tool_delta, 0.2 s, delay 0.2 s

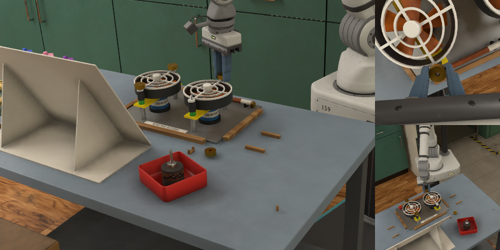R 50 592 1481, -1 100 0, -54 0 84, 26. Base. Camera 699, -3 44 90, 100 7 0

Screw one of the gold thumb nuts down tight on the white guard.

R499500500500499502511 B500500500
